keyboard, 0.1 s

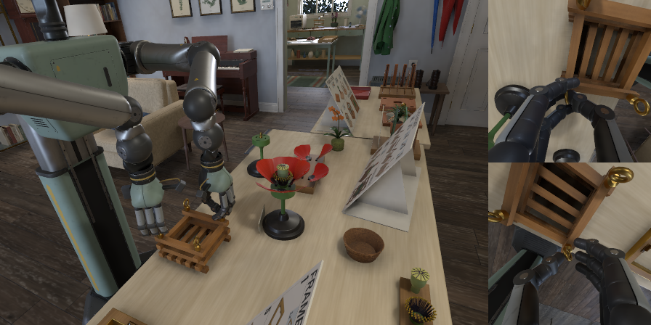R -267 488 582, 0 100 0, 14 0 -99, 16, tips 0 -18 145, 23 15 147, 0 16 147, -23 16 147. L -106 500 642, 1 100 0, -93 1 37, 0, tips 0 1 143, 23 5 143, 0 -11 147, -23 7 142. Base. Camera 607, -3 48 88, 100 7 0

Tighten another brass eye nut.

R> f3 q3 x8 middle 0 -1 0 ring 0 -1 0 L> a1 e2
